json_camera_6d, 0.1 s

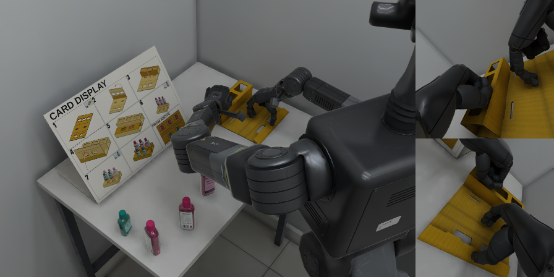R 184 -72 1550, 1 71 71, -80 -42 43, 62, tips 15 4 124, 24 81 125, 6 81 125, -9 40 62, -21 40 56. L 58 -116 1567, 14 27 95, -20 95 -24, 0, tips 34 -68 97, 20 -43 63, 6 -40 64, -10 -37 58, -22 -37 55. Base. Camera 1074, 0 -70 -71
{"right": {"position": [0.184, -0.072, 1.550], "rotation": [-0.603, 0.569, -0.559, -0.798, -0.420, 0.433], "gripper": 0.062, "thumb": [0.015, 0.004, 0.124], "index": [0.024, 0.081, 0.125], "middle": [0.006, 0.081, 0.125], "ring": [-0.009, 0.040, 0.062], "little": [-0.021, 0.040, 0.056]}, "left": {"position": [0.058, -0.116, 1.567], "rotation": [0.971, 0.155, -0.183, -0.197, 0.950, -0.243], "gripper": 0.000, "thumb": [0.034, -0.068, 0.097], "index": [0.020, -0.043, 0.063], "middle": [0.006, -0.040, 0.064], "ring": [-0.010, -0.037, 0.058], "little": [-0.022, -0.037, 0.055]}, "base": [0.000, 0.000, 0.000]}

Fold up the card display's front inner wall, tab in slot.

{"right": {"position": [0.183, -0.065, 1.559], "rotation": [-0.602, 0.568, -0.561, -0.798, -0.427, 0.424], "gripper": 0.048, "thumb": [0.016, 0.011, 0.124], "index": [0.024, 0.082, 0.125], "middle": [0.006, 0.083, 0.126], "ring": [-0.010, 0.041, 0.061], "little": [-0.020, 0.040, 0.055]}, "left": {"position": [0.059, -0.100, 1.581], "rotation": [0.971, 0.173, -0.164, -0.211, 0.945, -0.250], "gripper": 0.000, "thumb": [0.033, -0.053, 0.108], "index": [0.020, -0.043, 0.063], "middle": [0.006, -0.040, 0.064], "ring": [-0.010, -0.037, 0.059], "little": [-0.022, -0.037, 0.054]}, "base": [0.000, 0.000, 0.000]}
